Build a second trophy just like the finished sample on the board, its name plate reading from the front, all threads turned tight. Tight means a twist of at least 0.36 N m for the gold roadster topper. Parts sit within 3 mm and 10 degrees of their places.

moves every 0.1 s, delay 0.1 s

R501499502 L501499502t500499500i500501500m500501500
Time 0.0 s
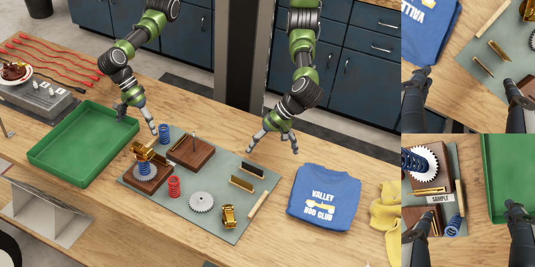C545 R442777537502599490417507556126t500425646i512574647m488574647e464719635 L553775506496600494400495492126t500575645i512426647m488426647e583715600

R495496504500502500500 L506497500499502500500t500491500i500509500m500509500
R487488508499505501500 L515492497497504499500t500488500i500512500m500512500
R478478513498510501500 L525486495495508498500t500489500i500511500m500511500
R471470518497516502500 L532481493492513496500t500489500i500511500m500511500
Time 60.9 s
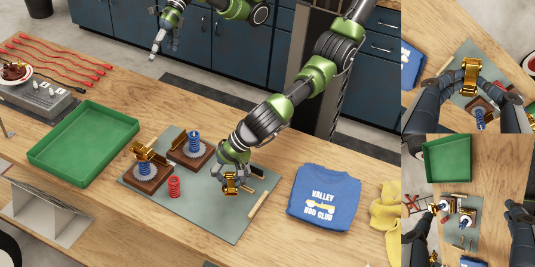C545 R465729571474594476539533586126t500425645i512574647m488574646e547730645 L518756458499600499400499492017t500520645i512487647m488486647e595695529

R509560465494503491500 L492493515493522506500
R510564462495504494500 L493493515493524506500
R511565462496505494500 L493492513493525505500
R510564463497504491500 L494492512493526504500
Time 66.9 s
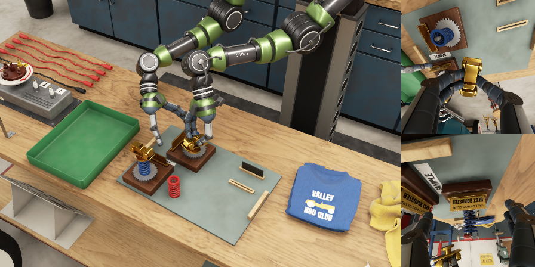C545 R472784537556573462557500582126t500425645i512574647m488574646e522723626 L492758502480597488558502419017t500520645i512487647m488486647e576698559

L498499510497526495500
L498500510497525495500
L498500509497525495500
L497499509497526495500
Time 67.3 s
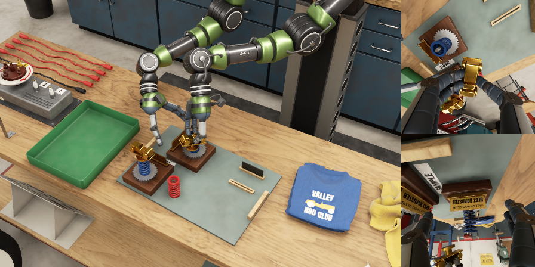C545 R472784537556573462557500582126t500425645i512574647m488574646e522723626 L491758505483598490534497406017t500520645i512487647m488486647e578701561

L498499510497526495500
L497499510498526495500
L497499510498526495500
L497499510498524495500
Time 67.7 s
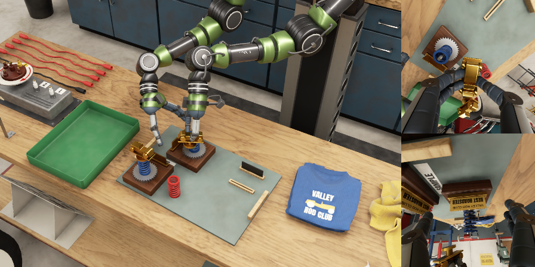C545 R472784537556573462557500582126t500425645i512574647m488574646e522723626 L489758508486599492507493400017t500520645i512487647m488486647e580703563

L499500508499518497500
hold
hold
hold
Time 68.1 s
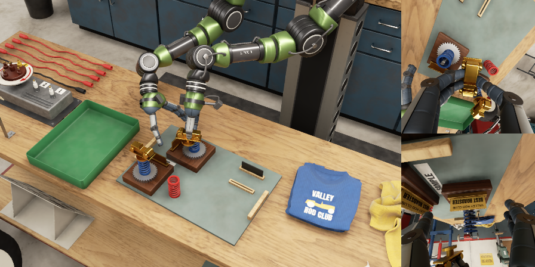C545 R472784537556573462557500582126t500425645i512574647m488574646e522723626 L488759510489599494488492401017t500520645i512487647m488486647e581704563

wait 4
R503499501
hold
hold
hold
L501499504500508498500
L499499507500516496500
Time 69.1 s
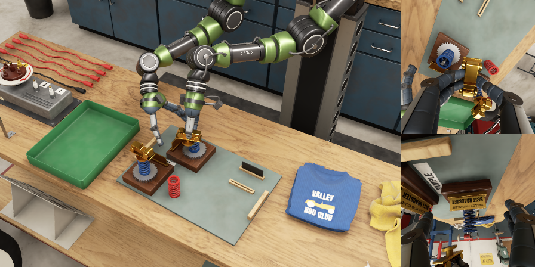C545 R472784537556573462557500582126t500425645i512574647m488574646e522723626 L488759510488599494487492401017t500520645i512487647m488486647e581704563

L496499511500522495500
L495499514500524494500
L494499516501524494500
L493500517501522494500
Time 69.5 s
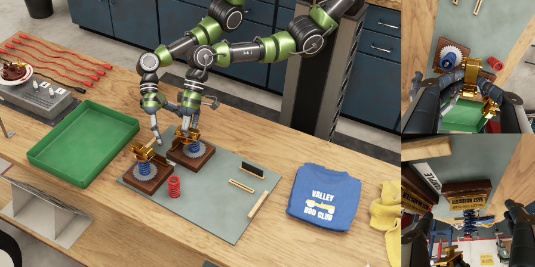C545 R472784537556573462557500582126t500425645i512574647m488574646e522723626 L487759512492600496469494405017t500520645i512487647m488486647e581704564

L494500516502517494500
L495500514502513495500
L498499510
L500499506
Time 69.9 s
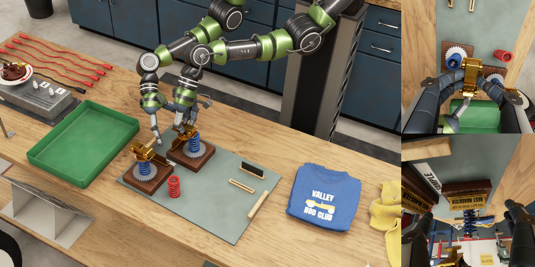C545 R472784537556573462557500582126t500425645i512574647m488574646e522723626 L484759517499600498450498414017t500520645i512487647m488486647e579702564

hold
hold
hold
hold
R502500501
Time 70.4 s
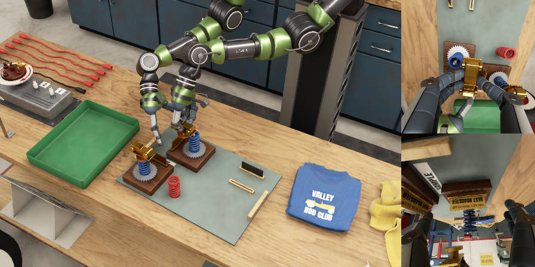C545 R472784537556573462557500582126t500425645i512574647m488574646e522723626 L483759518500600499447499415017t500520645i512487647m488486647e578702564

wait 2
R504508499 L510500507
R506516497 L517502512501499500500
R509526496500499500500 L523504517
R511531495 L525505518502498499500
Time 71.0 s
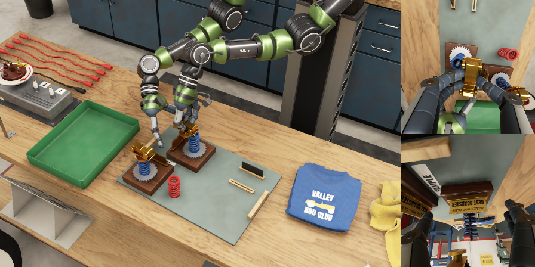C545 R473788536556573462556500583126t500425645i512574647m488574646e521722625 L487760521500600500448500415017t500520645i512487647m488486647e581705566

R512530495 L521507515
R510527496 L514509511
R509522497 L508510506
R507517499 L504509503
